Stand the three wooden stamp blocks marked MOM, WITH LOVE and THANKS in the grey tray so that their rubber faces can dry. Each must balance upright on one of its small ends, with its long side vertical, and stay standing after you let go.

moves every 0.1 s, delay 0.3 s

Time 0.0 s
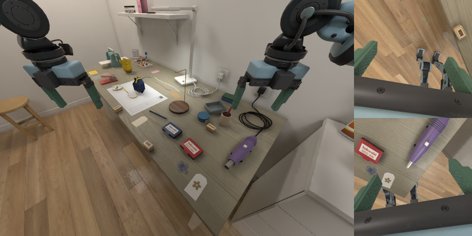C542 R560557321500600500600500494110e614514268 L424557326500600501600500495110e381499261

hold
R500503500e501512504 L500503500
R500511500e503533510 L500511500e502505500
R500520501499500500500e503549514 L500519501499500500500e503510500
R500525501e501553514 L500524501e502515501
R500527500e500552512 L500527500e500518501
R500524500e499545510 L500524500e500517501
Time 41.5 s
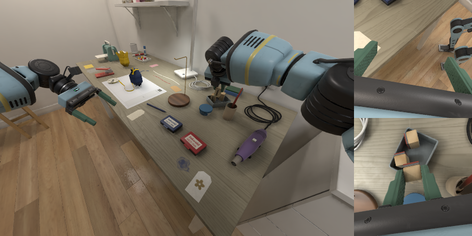C542 R553574382532585543580500440027e571527290 L431575338575564483477500403110e376537272

R505500503502500499500
R511501507504500497500
R516504511505501496500e502501499
R518509513506501496500
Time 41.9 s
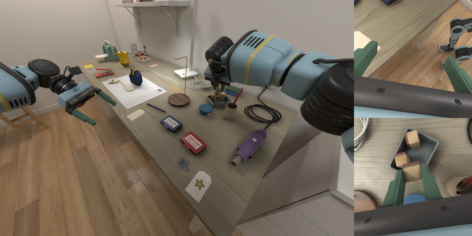C542 R554574382532584544580500440027e571527290 L431575338575564483477500403110e376537272

R516517512506500496500
R513524508504500497500
R507525505502500498500
R503523502501500499500
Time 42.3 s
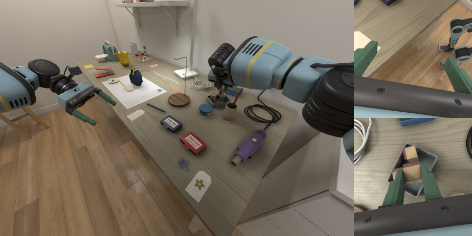C542 R561578387538578550580500440027e572530290 L431575338575564483477500403110e376537272

R501519500
R501515500
R500510500
R499506500
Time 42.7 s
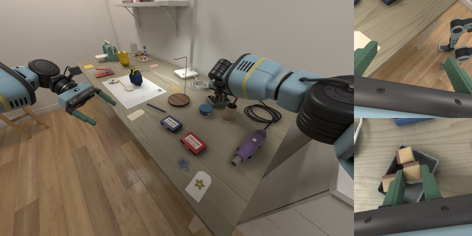C542 R564588389539576551580500440027e573535291 L431575338575564483477500403110e376537272

hold
hold
R500502500500500500510
R500502500500500500506
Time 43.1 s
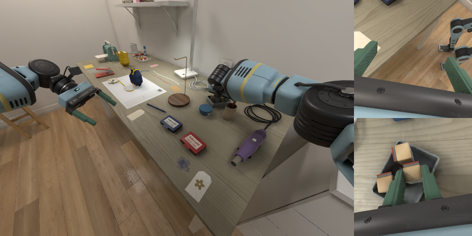C542 R564591389539576552580500440027e572537291 L431575338575564483477500403110e376537272

R500500500
R500495500
R499489500
R497479498
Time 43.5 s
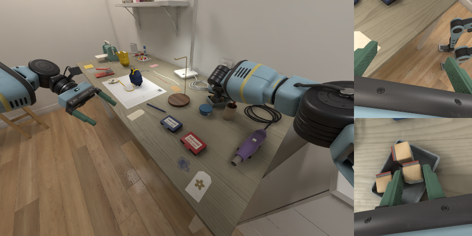C542 R564591389539576551580500440033e573537291 L431575338575564483477500403110e376537272

R494471494500500500527
R489462489
R484459485500500500540
R481461483500500500540
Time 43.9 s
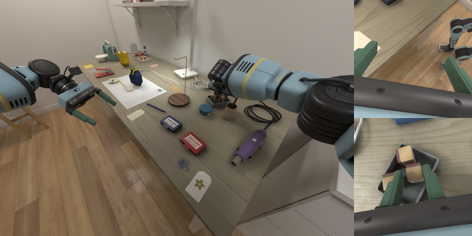C542 R562583388539576552580500440038e574532290 L431575338575564483477500403110e376537272

R481467483499500500540
R486477488499500500529
R491486493
R496494497
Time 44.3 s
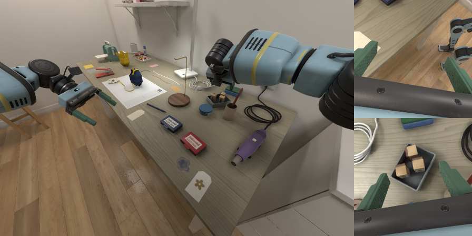C542 R555566381539576552580500440096e575521288 L431575338575564483477500403110e376537272

R499498499
hold
hold
hold
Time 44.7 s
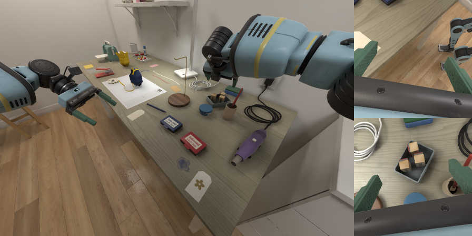C542 R552562379539576551580500440110e575519287 L431575338575564483477500403110e376537272

hold
R500500500
hold
hold
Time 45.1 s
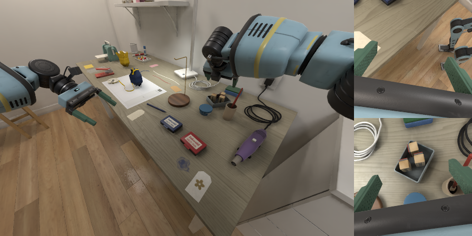C542 R552562379539576551580500440110e575519287 L431575338575564483477500403110e376537272

hold
hold
hold
hold
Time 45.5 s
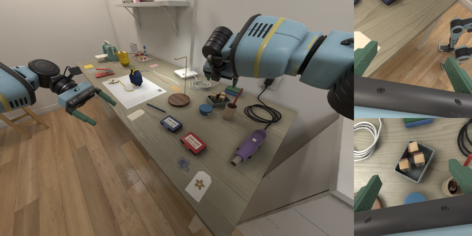C542 R552562379539576551580500440110e575519287 L431575338575564483477500403110e376537272

done
